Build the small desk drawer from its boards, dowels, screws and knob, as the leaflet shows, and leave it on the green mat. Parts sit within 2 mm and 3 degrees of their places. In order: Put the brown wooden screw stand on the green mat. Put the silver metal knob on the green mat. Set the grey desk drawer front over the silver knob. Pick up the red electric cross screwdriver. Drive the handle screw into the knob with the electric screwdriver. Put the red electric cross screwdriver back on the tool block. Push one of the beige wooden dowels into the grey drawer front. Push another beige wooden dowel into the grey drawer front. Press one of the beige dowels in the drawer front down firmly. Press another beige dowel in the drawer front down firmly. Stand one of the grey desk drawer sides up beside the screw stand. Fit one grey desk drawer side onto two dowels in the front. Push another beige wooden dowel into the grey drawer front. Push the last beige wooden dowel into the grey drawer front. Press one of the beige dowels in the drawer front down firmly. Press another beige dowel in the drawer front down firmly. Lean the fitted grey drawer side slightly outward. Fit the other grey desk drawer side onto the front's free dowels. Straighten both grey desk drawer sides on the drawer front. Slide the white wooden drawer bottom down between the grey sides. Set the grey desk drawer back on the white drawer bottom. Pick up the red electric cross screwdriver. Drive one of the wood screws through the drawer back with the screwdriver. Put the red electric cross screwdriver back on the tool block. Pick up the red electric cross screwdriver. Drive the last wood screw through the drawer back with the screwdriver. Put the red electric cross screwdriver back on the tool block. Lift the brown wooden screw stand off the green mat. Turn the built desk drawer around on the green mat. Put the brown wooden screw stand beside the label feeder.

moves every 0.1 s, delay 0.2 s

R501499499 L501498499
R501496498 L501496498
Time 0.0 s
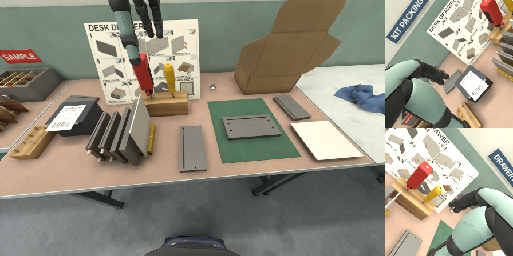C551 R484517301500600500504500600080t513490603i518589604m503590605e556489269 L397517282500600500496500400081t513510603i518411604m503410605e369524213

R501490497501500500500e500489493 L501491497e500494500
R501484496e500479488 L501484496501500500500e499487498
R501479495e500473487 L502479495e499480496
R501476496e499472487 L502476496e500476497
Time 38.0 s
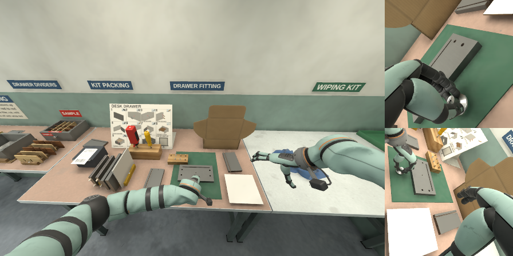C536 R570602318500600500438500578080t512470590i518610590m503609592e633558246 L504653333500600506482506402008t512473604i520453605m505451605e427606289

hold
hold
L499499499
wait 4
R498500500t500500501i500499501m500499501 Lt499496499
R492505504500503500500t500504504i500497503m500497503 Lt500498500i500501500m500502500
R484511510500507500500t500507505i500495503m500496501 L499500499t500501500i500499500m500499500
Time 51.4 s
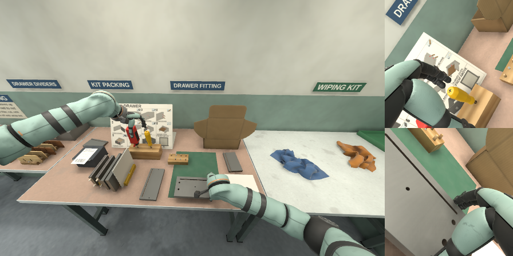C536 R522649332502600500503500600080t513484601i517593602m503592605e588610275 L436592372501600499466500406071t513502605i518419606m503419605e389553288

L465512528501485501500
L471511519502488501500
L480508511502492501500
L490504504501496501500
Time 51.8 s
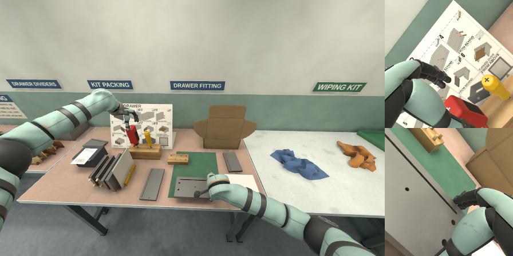C536 R522649332502600500503500600080t513483600i518592602m503591605e587610274 L422596388501600499488499401071t513502605i518419606m503419605e397556295

hold
hold
L501507498
L500516498500499500500e502505501
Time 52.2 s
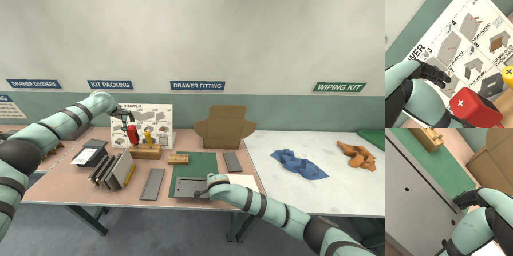C536 R522649332502600500503500600080t512483600i518592602m503591605e588610274 L416598392501600500495500400071t513502605i518419606m503419605e399557296

L500524498
L500528498
L501523498
L501514498
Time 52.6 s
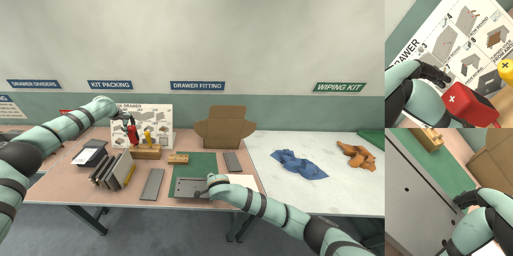C536 R522649332502600500503500600080t512483600i518592602m503591605e587610274 L416605392501600500496500400071t513502605i518419606m503419605e399559296

Rt499517504i499485504 L501505498
hold
hold
Lt500498500i500502500m500503500
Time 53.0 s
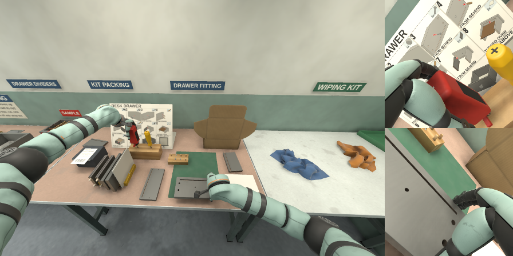C536 R522649332502600500503500600080t512483600i518592602m504591605e588610274 L416613392501600500496500400071t513502605i518419606m503419605e400563296

L501497499t500496500i500504500m500505500
Lm500505500
Rt500517504i499484504 Lt500497500i500504500m500505500
Lt500497500i500504500m500505500
Lt500497500m500505500
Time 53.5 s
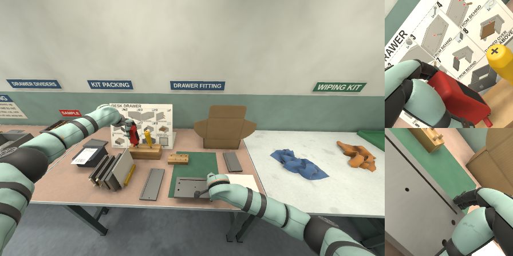C536 R522649332502600500503500600080t512483601i518592602m503591605e588610274 L416613392501600500496500400063t513498605i518423606m503424605e400563296

Lt500497500i500504500m500505500
Lt500497500i500504500m500505500
Lt500497500i500504500m500505500
Lt500497500i500504500m500505500
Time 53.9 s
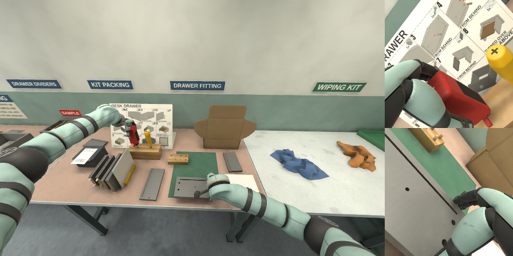C536 R522649332502600500503500600080t513484601i517592602m503591605e588610274 L416613392501600500496500400054t513495605i518428606m504430605e400563296

Lt500497500i500504500m500505500
Lt500496500i500504500m500501500
Lt500496500i500505500m500499500
Lt500496500i500505500
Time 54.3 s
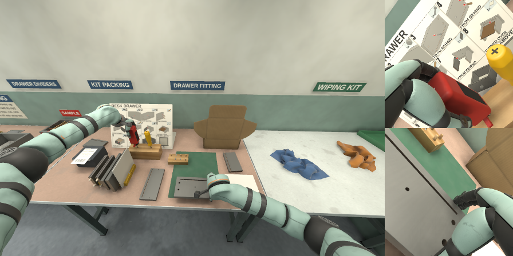C536 R522649332502600500503500600080t513484601i517592602m503591605e588610274 L416613392501600500496500400046t513492605i518433606m504435605e400563296

Lt500495500i500506500
Li500501500
Lt500492499i500507499m500503499
Lt502474494i500518495m500510498
L501496499t504460484i499529489m500515495
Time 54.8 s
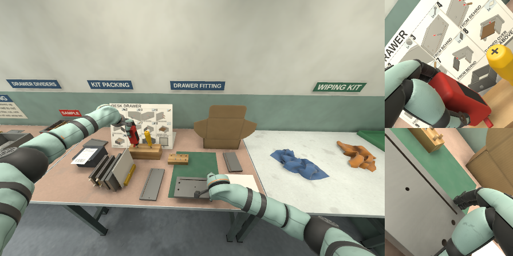C536 R522649332502600500503500600080t513484601i517592602m503591605e588610274 L416613392501600500496500400040t513488605i518436606m504434605e400563296

L501486499t505456480i499532487m500515495
L501472498t505455479i500533487m501516495
L505459493m501516495
L512453488
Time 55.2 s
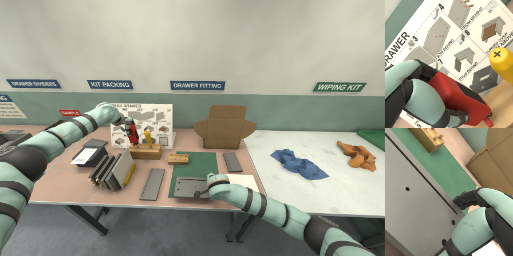C536 R522649331502600500503500600080t513484601i517592602m503591605e588610274 L416610392501600500496500400035t513485605i516437605m503437605e400562296

L523462478i501534486
L532475468
L536484464
L538489464
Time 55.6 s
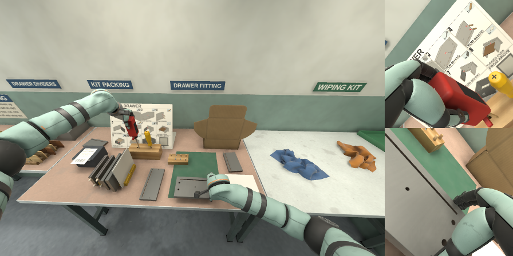C536 R522649331502600500503500600080t513484601i517592602m503591605e588610274 L423594385500600501496501400035t513485605i516437605m503437605e395554293

Rt497517504i500484504m501486502 L542492468e499490498
L546495476e509493508
L550500489e521498518
L552505502498500500500
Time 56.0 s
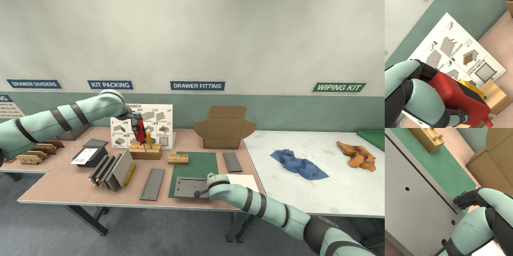C536 R522650332502600500503500600080t513484601i517592602m503591605e588610275 L440590371500600501496501400035t513485605i517438605m503437605e391550290

L552506509
L550508511
L545508510
L537509507
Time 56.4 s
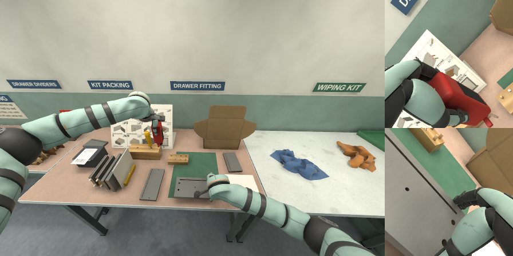C536 R522650332502600500503500600080t513483601i518592602m504591605e587610274 L462594372500600499496499400035t513485605i517438605m503437605e403550298

L523511504
L510512501
L502507499
hold
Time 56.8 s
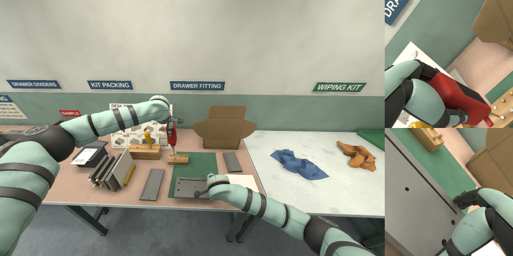C536 R521650331502600500503500600080t513483601i518592602m504591605e587610274 L475599376500600499497499400035t513485605i517438605m503437605e415553305

hold
hold
L501501499t504455478
L502503499
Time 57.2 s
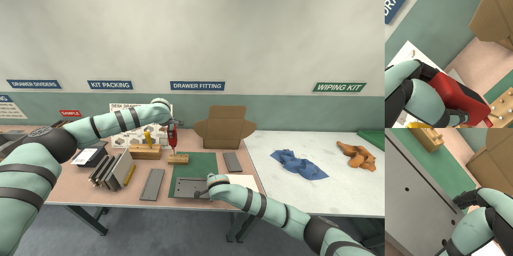C536 R522650332502600500503500600080t513483601i518592602m504591605e587610274 L475601376500600499496499400035t513485605i517438605m503437605e416555305

L501501499
hold
Rt499517504m500486502 L500498498
hold
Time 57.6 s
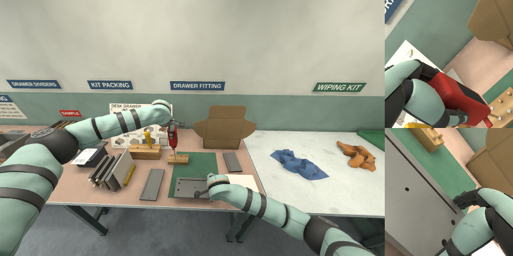C536 R522650332502600500503500600080t512483601i518592602m504591605e587610274 L476603376500600499496499400035t512485605i517438605m503437605e417556305

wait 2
L500498499
L501500499
L501500499
L500500499
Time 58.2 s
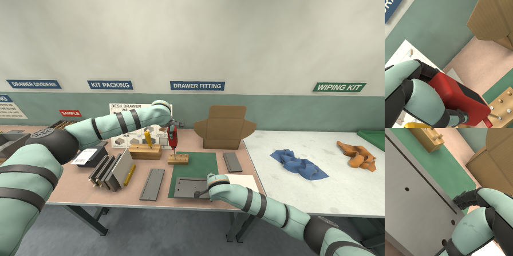C536 R522650332502600500503500600080t513483601i518592602m504591605e587610274 L476603376500600499496499400035t512485605i517438605m503437605e416556305

L500500498
Rt500517504 L500501498
hold
L500500499
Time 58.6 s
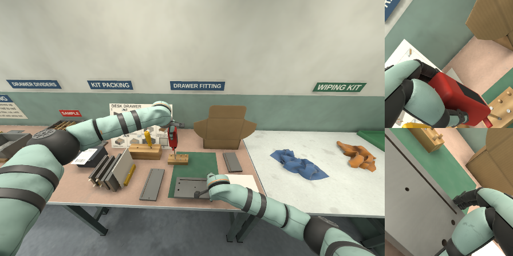C536 R522650332502600500503500600080t513483601i518592602m504591605e587610274 L476604376500600499496499400035t512485605i517438605m503437605e417557305

L500501499
L500501498
hold
L500501499
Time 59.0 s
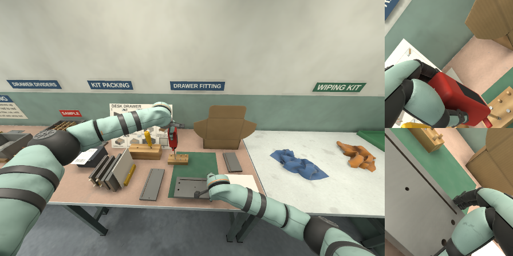C536 R522650332502600500503500600080t513484601i518592602m504591605e587610275 L476605376500600499496499400035t512485605i517438605m503437605e417557306

L500499499
L500496499
L500491499
L500485499
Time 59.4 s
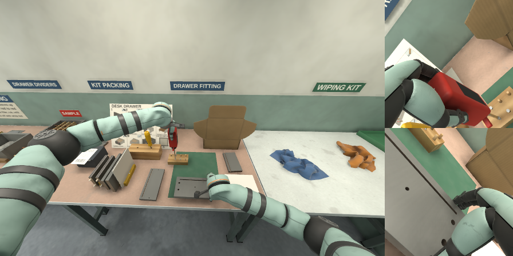C536 R522650332502600500503500600080t514484601i518592602m504591605e587610275 L476604376500600499496499400035t512485605i517438605m503437605e417557306

L500480498
L500477498
L500476498
L500477498
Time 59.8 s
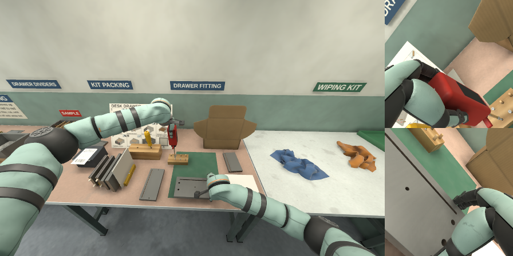C536 R522650331502600500503500600080t514483601i518592602m504591605e587610274 L476600376500600499496499400035t512485605i517438605m503437605e417554305

L500485499
L500493499
hold
hold
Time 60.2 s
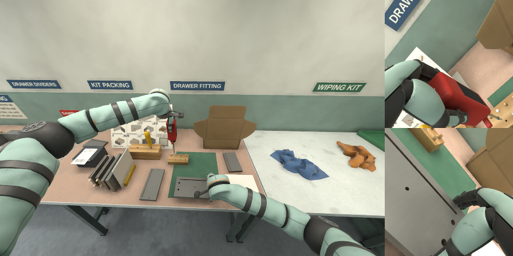C536 R522650332502600500503500600080t514484601i518592602m504591605e587610274 L476592376500600499496499400035t512485605i517438605m503437605e417551305

L506497490
L513497479
L519496470
Rt498517504i500483504m500486501 L522496464500500499500
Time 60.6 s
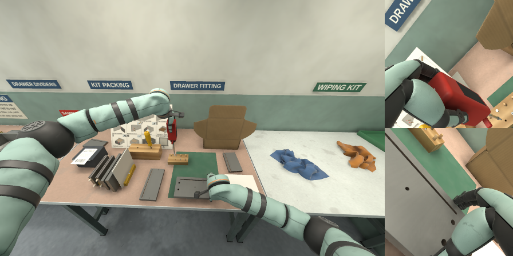C536 R522650331502600500503500600080t514483601i518592602m504591605e587610274 L477592374500600499496499400035t512485605i517438605m503437605e416550305

L524496462e504491501
L525496461e508489502
L525496461
L524496461
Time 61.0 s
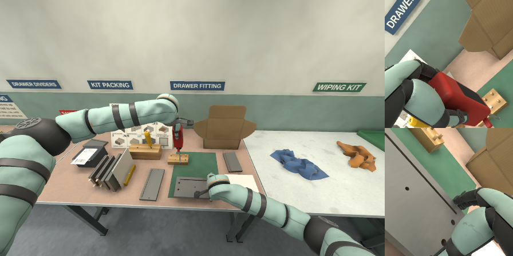C536 R522650332502600500503500600080t514483601i518592602m504591605e587610274 L486591360501600500496500400035t512485605i517438605m503437605e416547305

L524497461
L524497462
L522500466
L518504471
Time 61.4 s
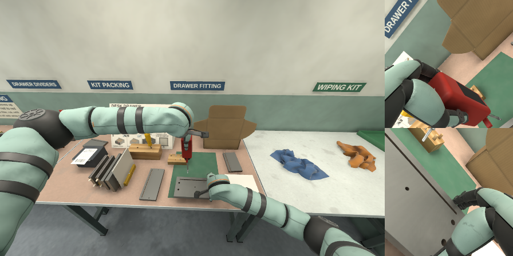C536 R522650332502600500503500600080t514483601i518592602m504591605e587610274 L496591344501600500497500400035t512485605i517438605m503437605e421543306

L510509483
L503511494
Rt497517504 L500506498
hold
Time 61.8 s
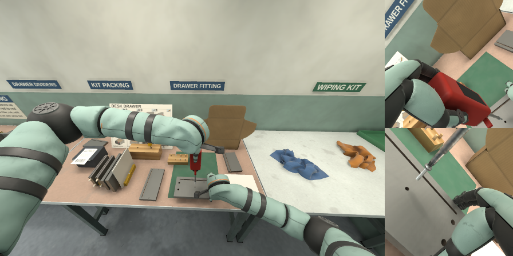C536 R521650332502600500503500600080t514483601i518592602m504591605e587610275 L504593332501600499496499400035t512485605i517438605m503437605e428541308

hold
L500498499
hold
hold
R499498500
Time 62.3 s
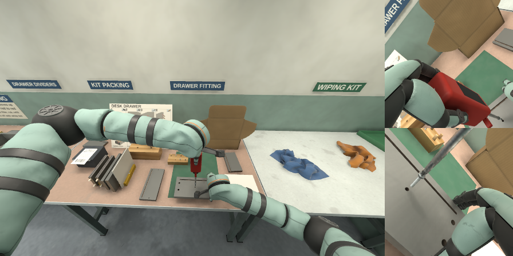C536 R522650332502600500503500600080t513483600i518592602m504591605e587610274 L504596332501600499496499400035t512485605i517438605m503437605e428542308

R499498501
hold
hold
R500499499
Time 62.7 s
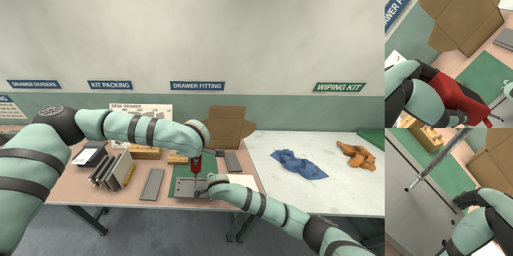C536 R521650332502600500503500600080t512483600i518592602m504591605e587610275 L504596332501600499496499400035t512485605i517438605m503437605e428542308

hold
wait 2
R500498500t500517504
hold
hold
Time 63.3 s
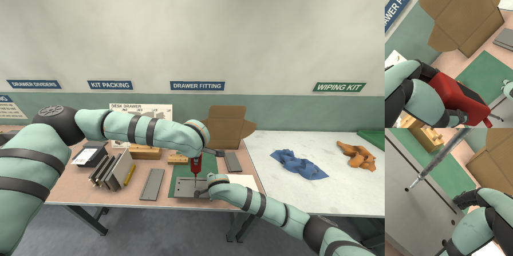C536 R521650332502600500503500600080t512483600i518592602m504591605e587610275 L504596332501600499496499400035t512485605i517438605m503437605e428542308

hold
L499500500499500500500
L498502501498500500500
hold
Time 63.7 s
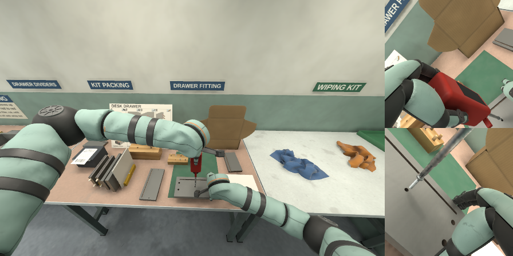C536 R521650332502600500503500600080t512483600i518592602m504591605e587609275 L504596332501600499496499400035t512485605i517438605m503437605e428542308

L499498500
hold
hold
Rt501517504i499483504
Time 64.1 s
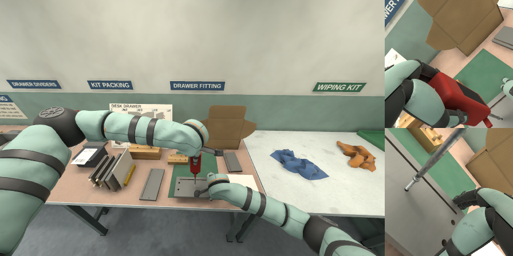C536 R522650332502600500503500600080t513483600i518592602m504591605e587609275 L504597333501600497496497400035t512485605i517438605m503437605e428543308

hold
hold
hold
L499498498
hold
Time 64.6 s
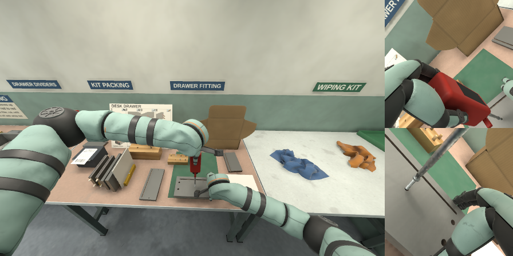C536 R521650332502600500503500600080t514483601i518592602m504591605e587609275 L504597333501600497496497400035t512485605i517438605m503437605e428543308

hold
hold
L501497499
Rt498517504
hold
